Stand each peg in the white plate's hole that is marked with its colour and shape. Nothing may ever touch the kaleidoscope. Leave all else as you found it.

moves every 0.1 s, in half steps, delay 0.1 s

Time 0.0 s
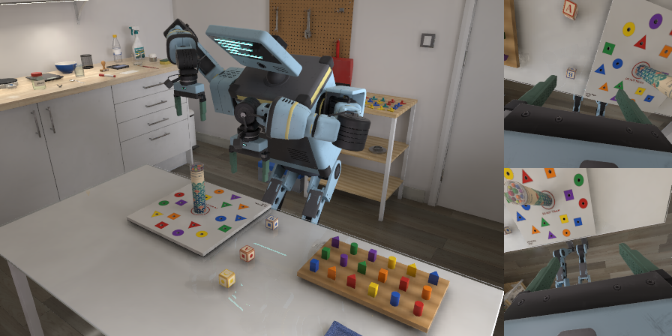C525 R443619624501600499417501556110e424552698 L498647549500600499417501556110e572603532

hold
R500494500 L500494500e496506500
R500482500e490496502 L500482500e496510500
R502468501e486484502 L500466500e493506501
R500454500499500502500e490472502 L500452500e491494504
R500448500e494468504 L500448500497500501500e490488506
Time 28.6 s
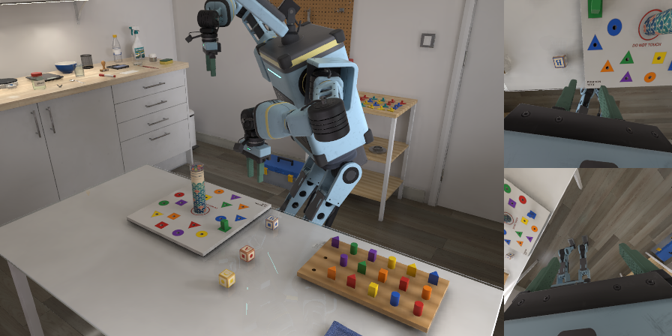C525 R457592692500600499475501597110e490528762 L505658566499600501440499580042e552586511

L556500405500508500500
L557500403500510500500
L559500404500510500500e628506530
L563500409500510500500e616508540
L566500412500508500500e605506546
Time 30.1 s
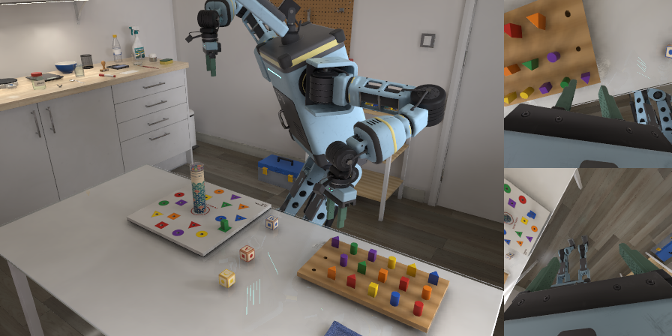C525 R457592692500600499475501597110e490527762 L564671516500600500459500591042e629587544

L507542499
L502528501
L500514500
hold
hold
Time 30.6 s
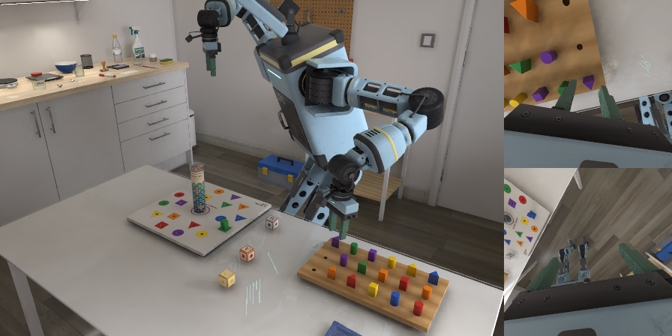C525 R457592692500600499475501597110e491528762 L565679515500600500459500591042e628589543

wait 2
L502512501500502500500
L504524502500506500500
L502532501e496516496
L501532498e496518496
L500524500e493508492
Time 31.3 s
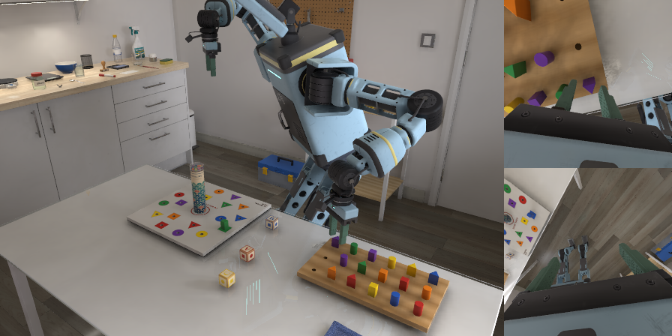C525 R457592692500600499475501597110e491528762 L566685516500600500461500592042e627591542

L500516500e493502492
L500508500e498506499
Le500502500
hold
L500500500500500500460
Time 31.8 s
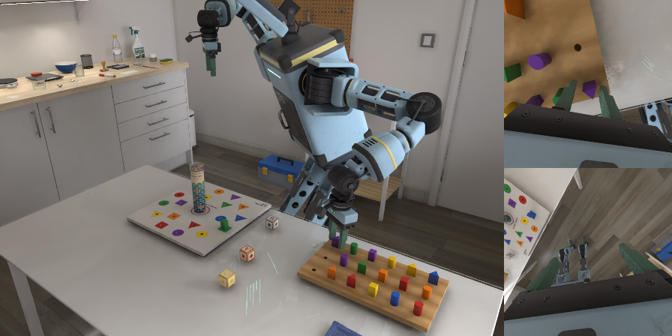C525 R457591692500600499475501597110e491528762 L566687515500600500461500592042e626592541

L500500500500500500460
L500500500500500500468
hold
hold
hold
L500480500
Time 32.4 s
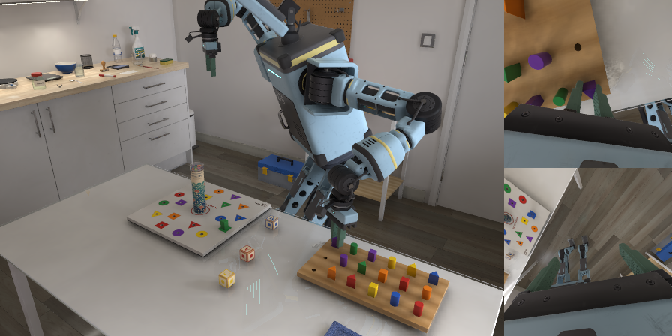C525 R457592692500600499475501597110e491528762 L566688516500600500461500592021e626592541

L496458503
L490442511e514486516
L478434522500502500500
L458436539
L440448553e484496479
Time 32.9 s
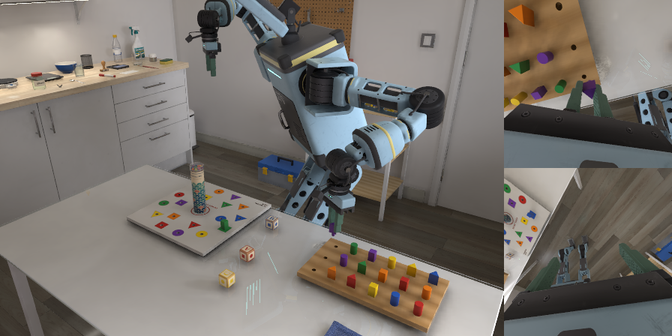C525 R457592692500600499475501597110e490528762 L562674519500600499462500592021e629589543

L426466559503502499500e465508458
L418482562e446514442
L413492562500502500500e431514432
L414498560500504500500e415514428
L414500560e394508427
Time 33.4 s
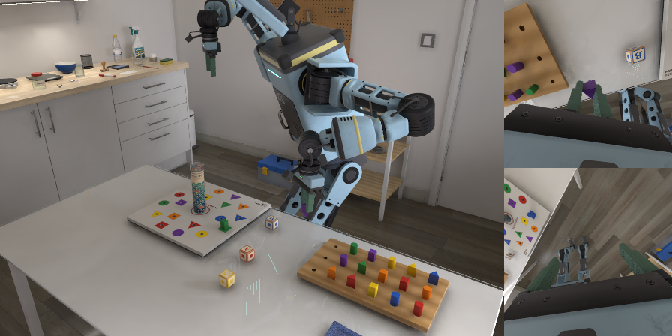C525 R457592692500600499475501597110e490528762 L541668535500600500463500593021e617590531

L412500559500502500500e380496427
L413500562500502500500
L415498563500502500500
L420498567500502500500
L420498570
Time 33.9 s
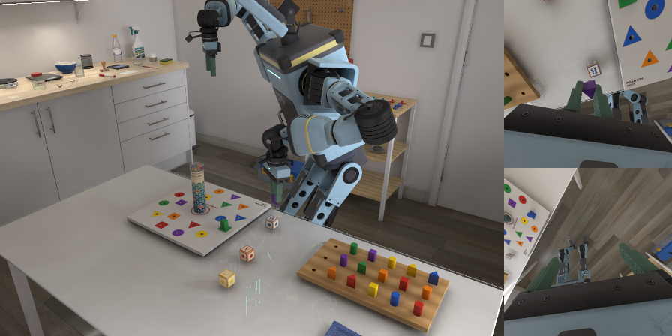C525 R457592692500600499475501597110e491528762 L518668551500600500465500594021e584589513

L423498573500502500500
L428498578
L433500581502502501500
L436500584502502501500e368494532
L439500586500502500500
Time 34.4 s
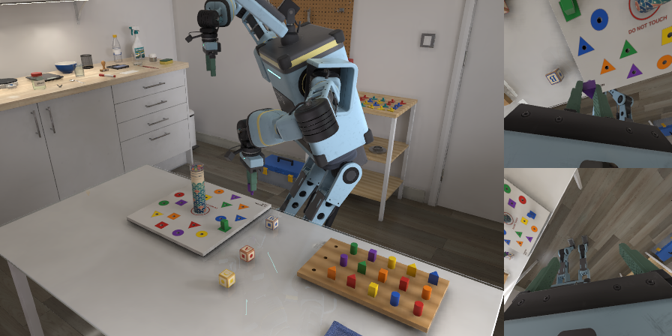C525 R457592692500600499475501597110e491528762 L498668572500600500467500594021e544587512

L444502586500502500500
L453508581
L462512571502502501500
L472520555
L480526539e458516535
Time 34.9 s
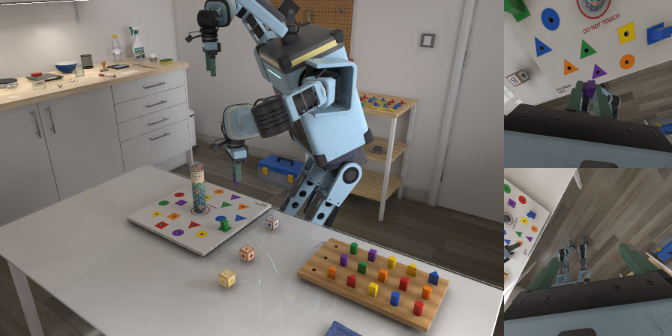C525 R457592692500600499475501597110e491528762 L485670593501600500468500595021e515589525

L489526521499500502500e474508521
L496522504
hold
hold
L500500500
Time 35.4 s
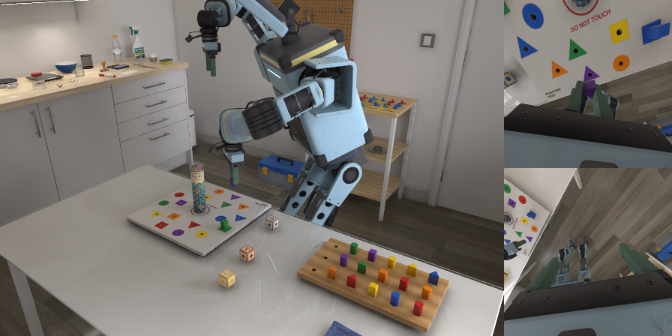C525 R457592692500600499475501597110e491528762 L483675597500600500469500595021e509592530

hold
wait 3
L499522502
L499542502
L499546502
L499536502
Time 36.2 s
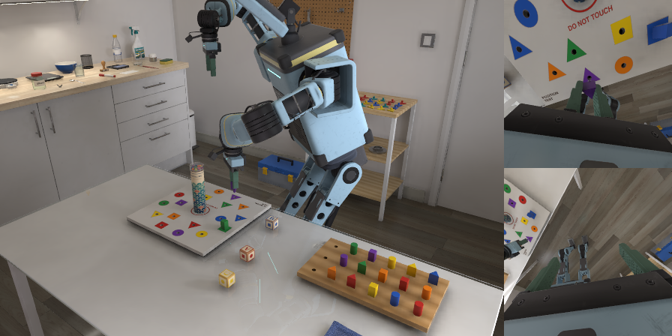C525 R457592692500600499475501597110e491528762 L483681597500600500469500595021e508594530

L500528500
L500522500
L500520500
L499520502
L500512500
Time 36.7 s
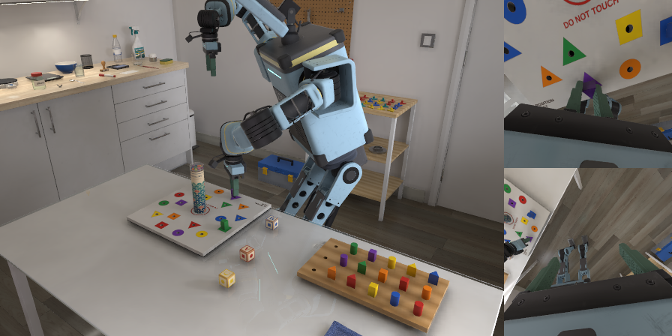C525 R457592692500600499475501597110e491528762 L483688597500600500469500595021e508599532

hold
hold
hold
L498506499500500500522
hold
hold
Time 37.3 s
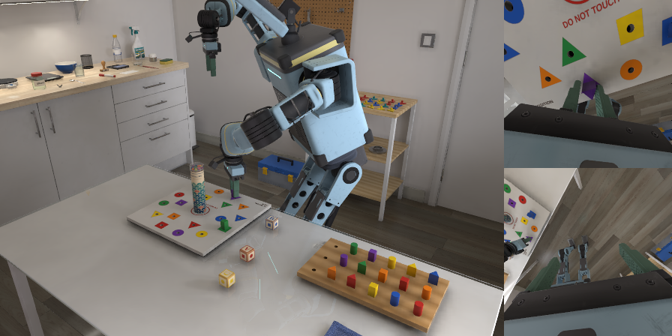C525 R457592692500600499475501597110e490528762 L483689597500600500469500595035e508600532

hold
hold
hold
L500478500
L501456498e502470492
L504434491e511456483
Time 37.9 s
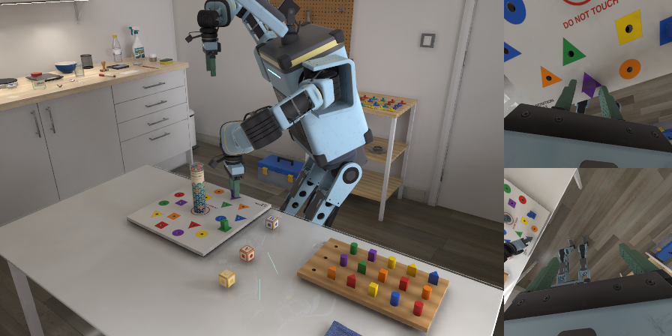C525 R457592692500600499475501597110e491528762 L483686597500600500469500595043e508599532

L510424480e524454474
L516420463e545452460
L526422444501498498500e565450450
L538438428e589460444
L550458418501498498500e609476443
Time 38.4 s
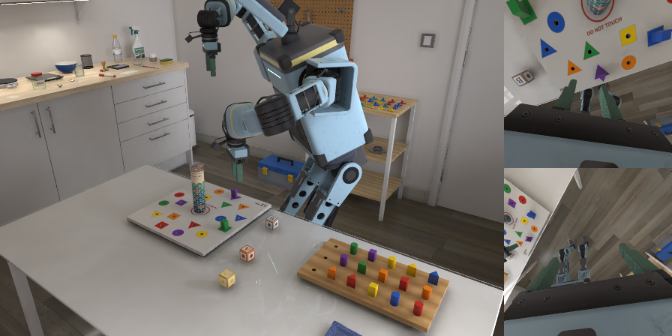C525 R457592692500600499475501597110e490528762 L487666588499600500468500595043e517587523

L557478412500498500500e621490451
L560494411500498500500e630504460
L563500413500496500500e638508470
L568502413
L569502416500496500500
